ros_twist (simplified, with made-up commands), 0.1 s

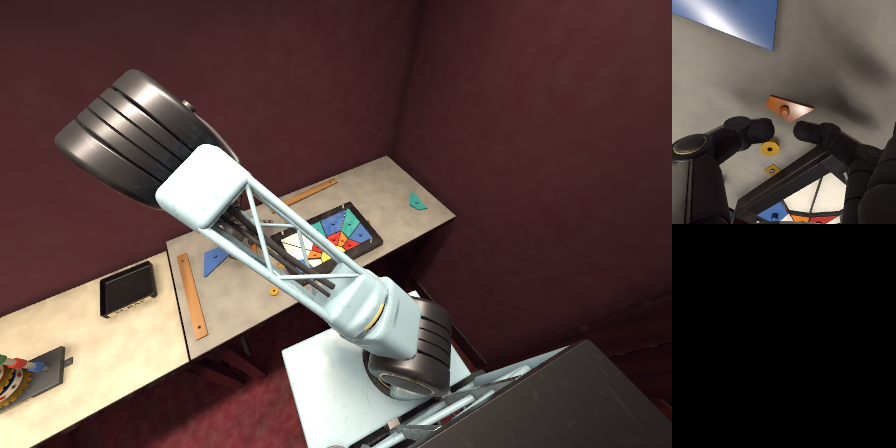R 620 265 896, 0 -1 -100, 76 -65 1, 19, tips 0 -22 158, 30 124 157, 0 20 160, -30 125 157. Base. Head -24 52. Camera 10 175 1705, 57 -25 -79, -40 -92 0

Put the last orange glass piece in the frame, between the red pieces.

twist: {linear: {x: 0.004, y: 0.002, z: -0.010}, angular: {x: 0.00, y: 0.00, z: 0.00}}
gripper: {position: 0.019}
thumb: {thumb_x: 0.000, thumb_y: 0.000, thumb_z: 0.000}
index: {index_x: 0.000, index_y: 0.000, index_z: 0.000}
middle: {middle_x: 0.000, middle_y: 0.000, middle_z: 0.000}
ring: {ring_x: 0.000, ring_y: 0.000, ring_z: 0.000}
cmd_vel: {linear: {x: 0.000, y: 0.000}, angular: {z: 0.00}}
head: {pan: 0.00, tilt: 0.00}
